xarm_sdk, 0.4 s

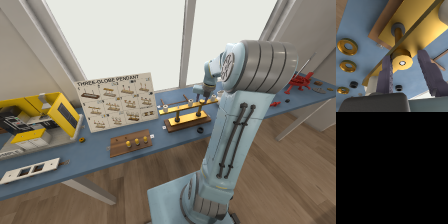R 446 -210 1018, 0 0 -100, 65 76 0, 36. Base. Camera 18 158 1429, 69 -23 -69, -32 -95 0
arm.set_servo_cartesian([445.9, -210.4, 1017.6, 179.8, 0.0, 139.6])
arm.set_gripper_position(426)
base.move(0.0, 0.0, 0.0)

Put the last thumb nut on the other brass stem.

arm.set_servo_cartesian([445.1, -212.6, 1017.6, 179.8, 0.0, 140.1])
